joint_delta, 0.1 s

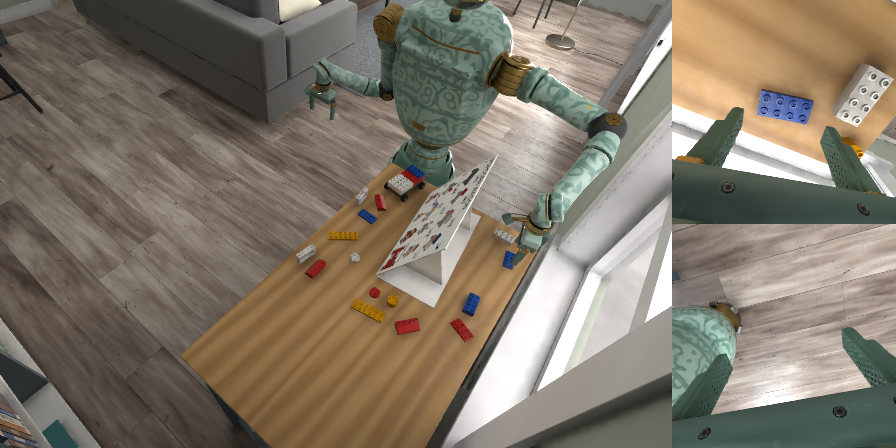R joints -5 -3 56 122 140 139 73, 194 -472 681, 1 0 -100, 5 -100 0, 110. L joints 111 86 -122 92 -112 81 -92, 404 551 799, -2 -2 -100, -96 -28 2, 78. Torso joints 248. Base. Camera 1325 555 1741, -50 -39 -78, -67 74 6

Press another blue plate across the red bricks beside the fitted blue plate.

L497499499501501494504500 B500500500
